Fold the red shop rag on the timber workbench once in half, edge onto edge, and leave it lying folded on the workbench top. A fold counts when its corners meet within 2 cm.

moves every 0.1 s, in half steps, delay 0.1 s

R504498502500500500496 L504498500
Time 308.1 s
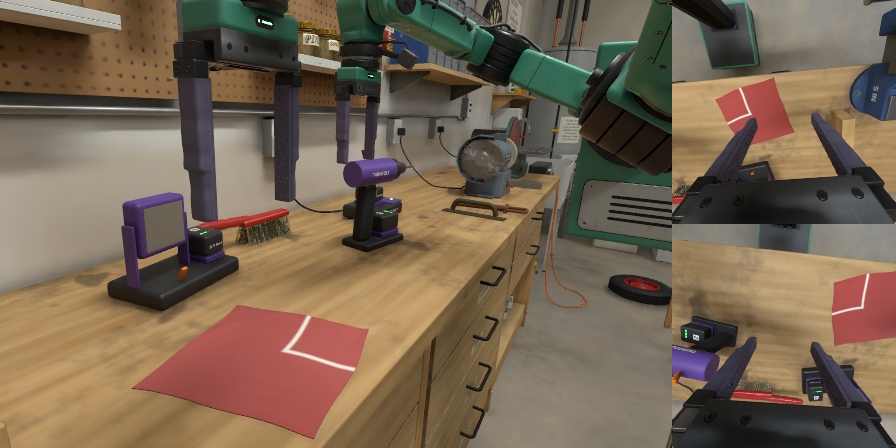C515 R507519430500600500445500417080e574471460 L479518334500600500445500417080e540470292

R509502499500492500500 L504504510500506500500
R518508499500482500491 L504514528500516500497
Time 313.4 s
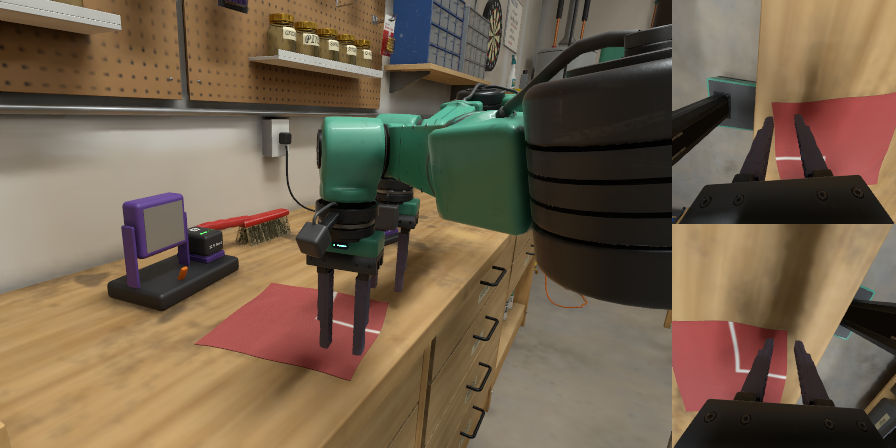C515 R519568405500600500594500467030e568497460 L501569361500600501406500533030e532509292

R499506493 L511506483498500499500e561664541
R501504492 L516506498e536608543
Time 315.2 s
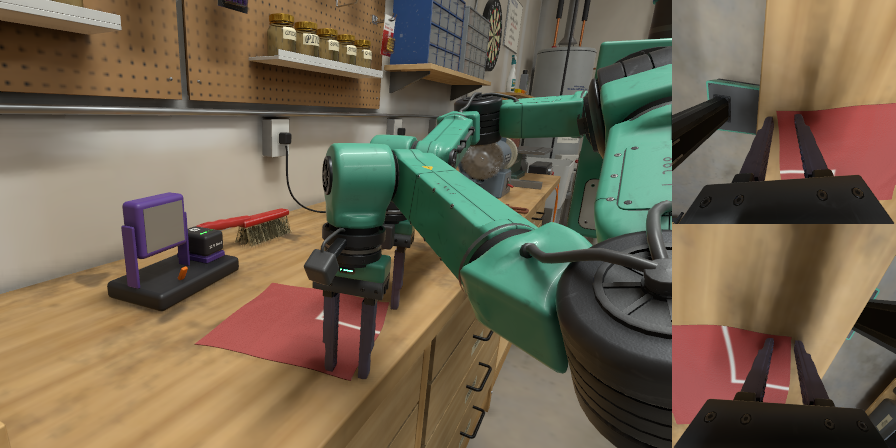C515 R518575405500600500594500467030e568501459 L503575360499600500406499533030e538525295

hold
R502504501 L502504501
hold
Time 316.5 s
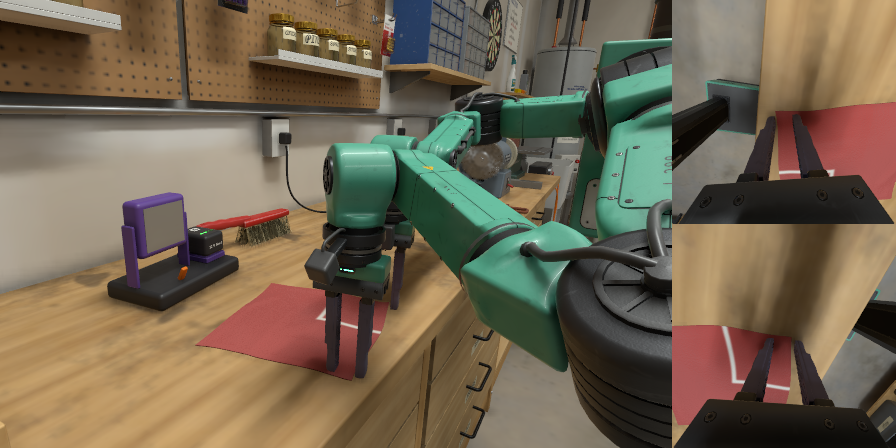C515 R517575405499600500594501467018e568501459 L502575360499600500406499533017e538525295

R497504503499500497493 L497504503501500498493
R494506504501500498500 L495504502
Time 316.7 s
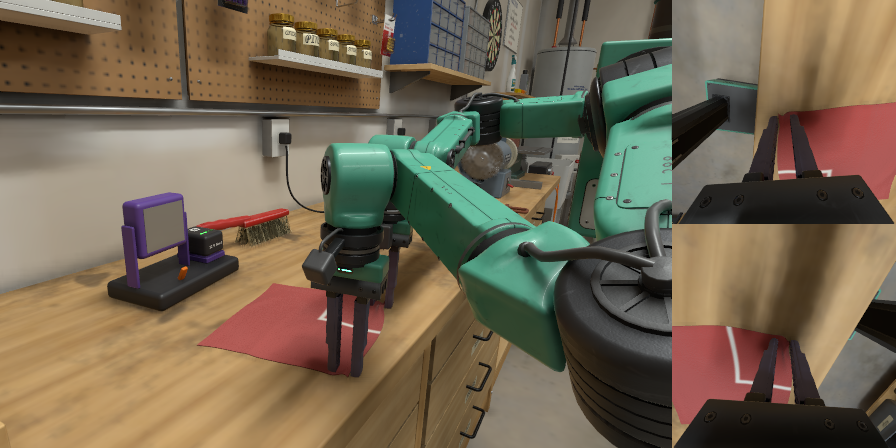C515 R517575405499600500594501467011e567501459 L502575360499600501406499533011e537524296

R494506504500500500497 L493504501498500499497
R494506504 L493504501
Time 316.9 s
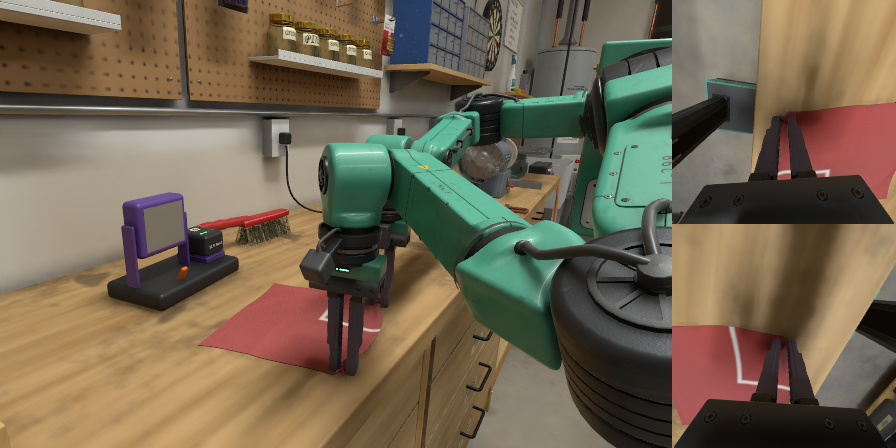C515 R516575405500600500594500467006e567501458 L501575361499600501406499533006e536524296

R494506504500500500495 L495504502
R494504504 L494504504
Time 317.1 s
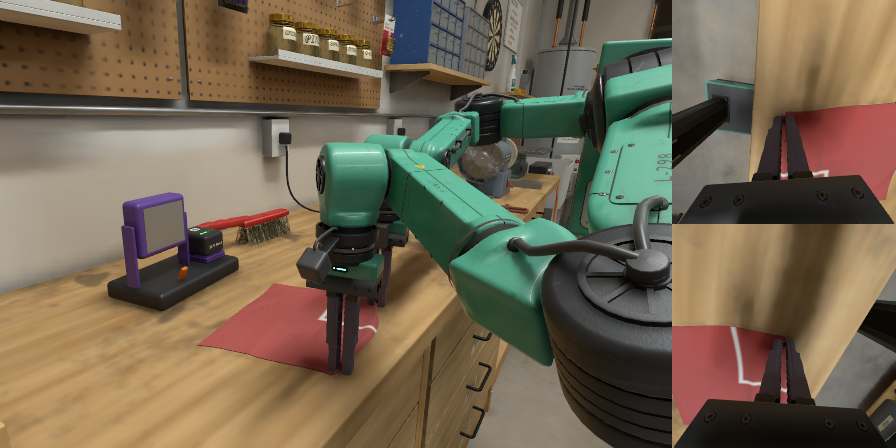C515 R516575405499600500594500467003e567501458 L500575361499600500406499533006e536524296

R494504504 L494504504
L495504502
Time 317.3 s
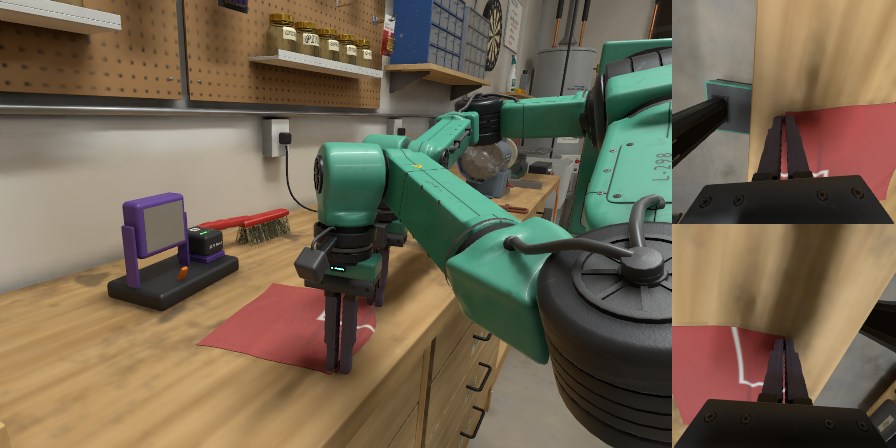C515 R515575406499600500594500467003e567501458 L500575361499600500406500533006e535524297

hold
hold
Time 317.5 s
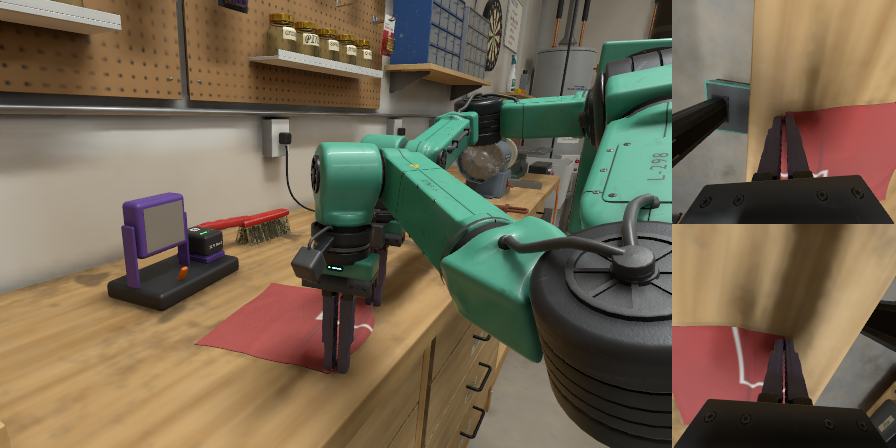C515 R515575406499600500594500467003e567501458 L499575361500600500406500533006e535524297

hold
R494490504 L493490501
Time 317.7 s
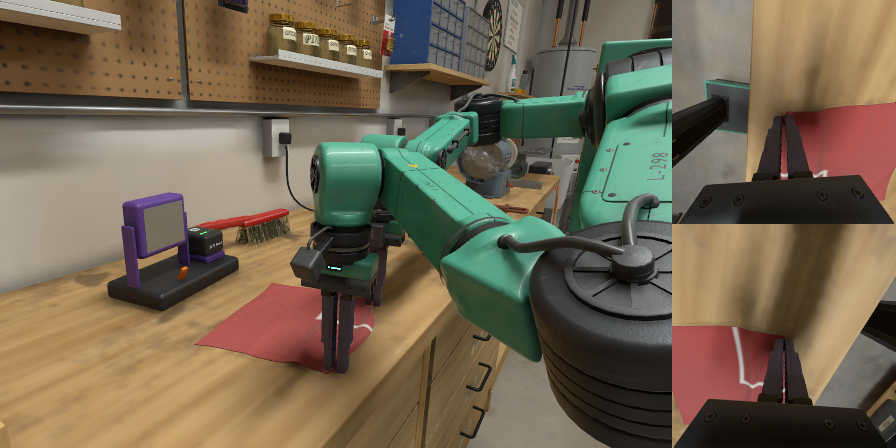C515 R515575406499600500594501467003e567501458 L499575361499600500406500533006e535524297

R484472506499500502500 L484472506e480482502
R469452511499500508500 L469452511500500500495e462458503
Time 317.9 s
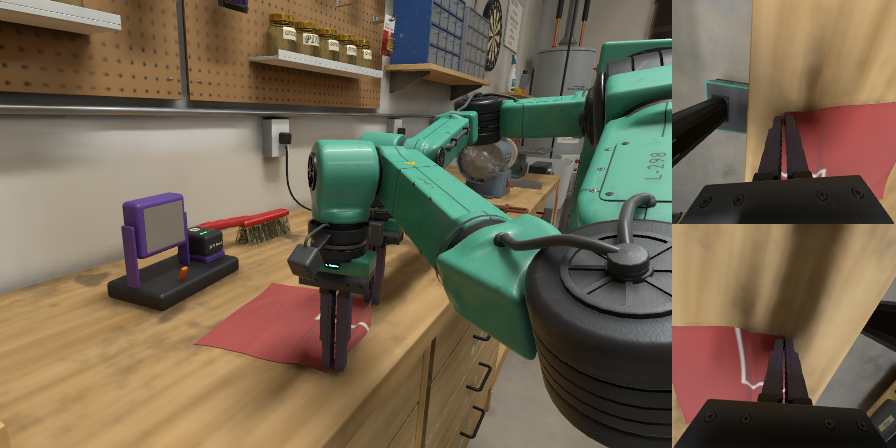C515 R512571407498600499594501467003e567500458 L496571362500600500406500533004e533522297

R459440515499500513500 L459440515e451452512
R448438520498500514500 L448440520e453474528
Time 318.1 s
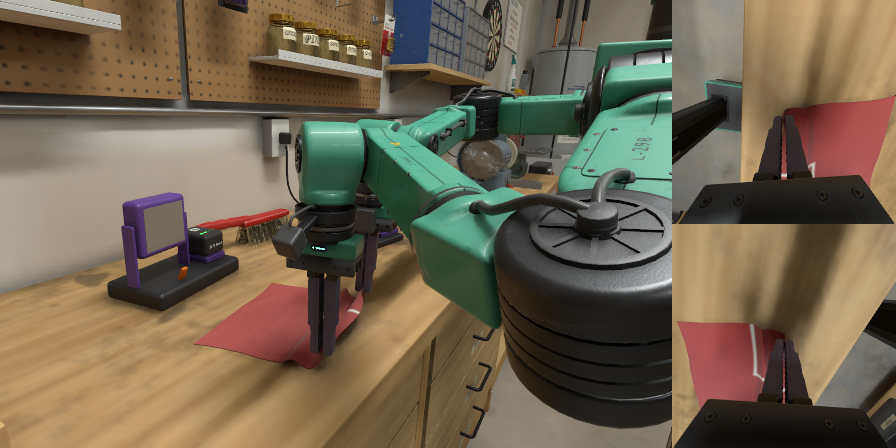C515 R508566408495600499594505467003e567497458 L492566363500600500406500533002e527517299

R441446523498500514500 L441448521e457496540
R433464524497500516500 L433464524e458504548
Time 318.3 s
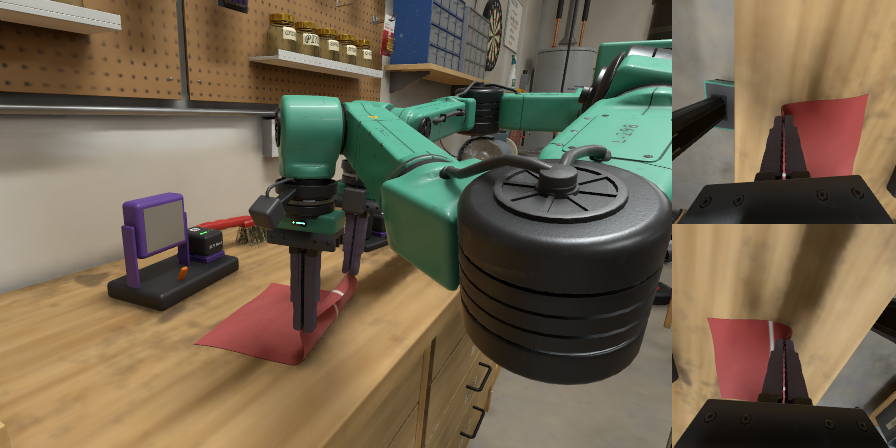C515 R501560410490599498594509467003e566495457 L486560366500600500406500533002e523516303

R429482524497500518500 L428482526502500501500e461506551
R427504524499500519500 L426506527e464506554
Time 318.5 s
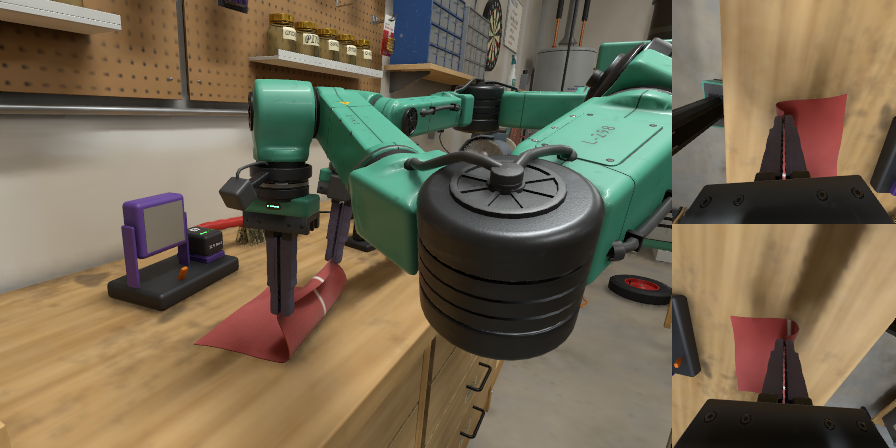C515 R493558413484599497593514467003e566495456 L478559368501600500405501533002e518517309

R429526524499500519500 L428526526
R436540523499500519500 L435542525
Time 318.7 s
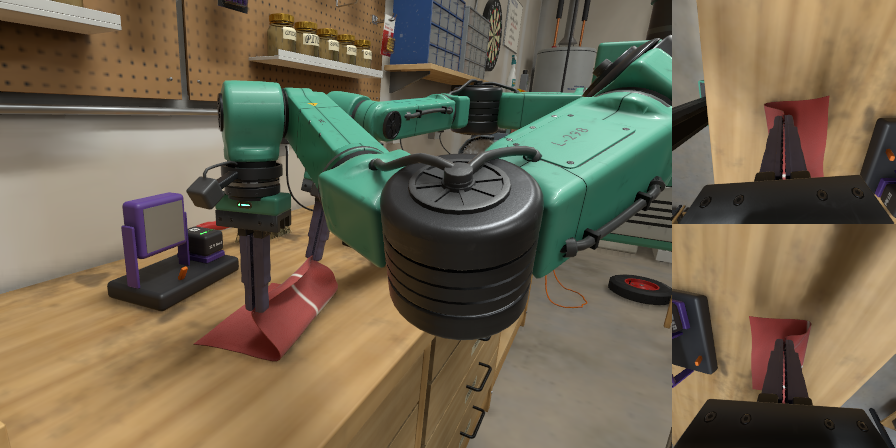C515 R485561416478597497592520467003e565497454 L470561371501600500405501533002e515518315

R444546520499500517500 L443548522
R454544517498500514500 L452544517
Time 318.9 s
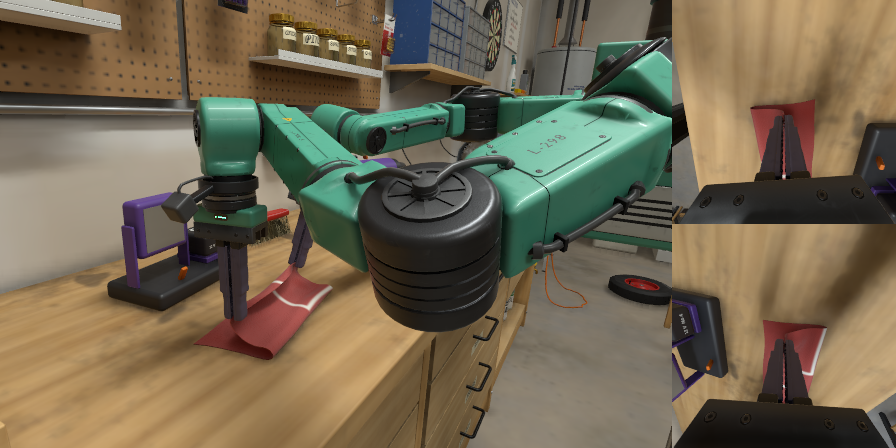C515 R479566418472596496591525467003e564500451 L463567373501600500406501533002e513520320

R461536514499500513500 L461536514
R475526509500500511500 L472526510
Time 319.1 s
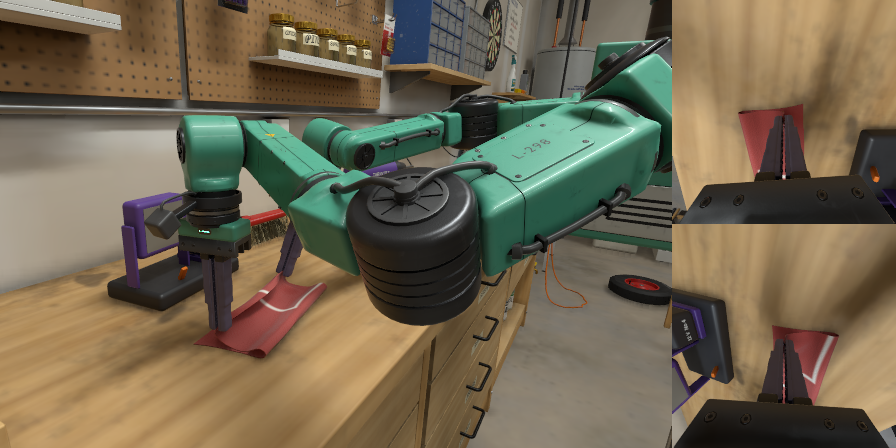C515 R474570420468595495590529467003e563503449 L459571375501600500406501533002e512522324

R485516505 L482516507
R495506502
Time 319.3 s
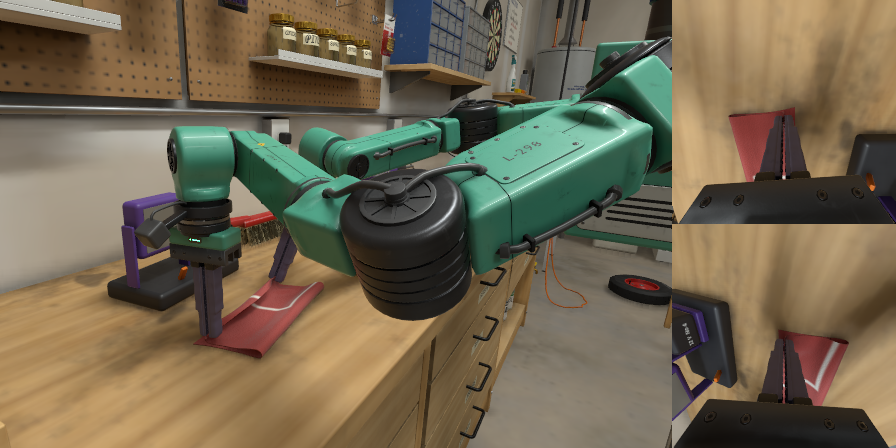C515 R472572420466594495589531467003e563504448 L456573376500600500406500533002e512522326

hold
R504500500499500502500
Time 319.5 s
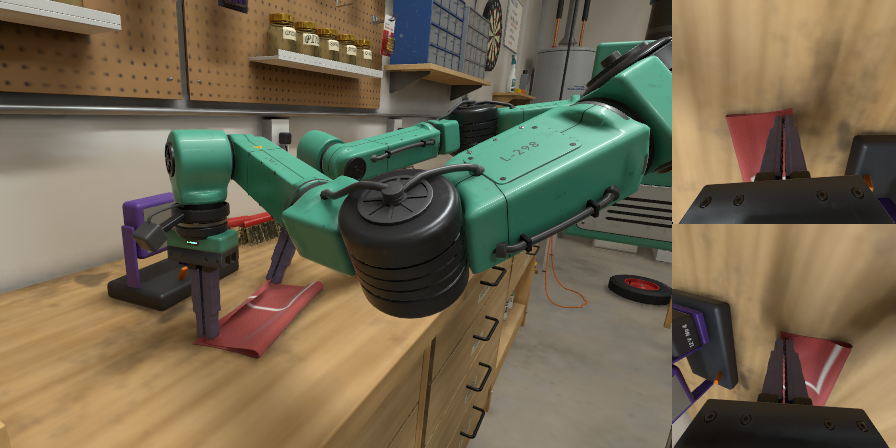C515 R471572420466594496589531467003e562505447 L456573376500600500406500533002e512522327

hold
R504498502 L502500501
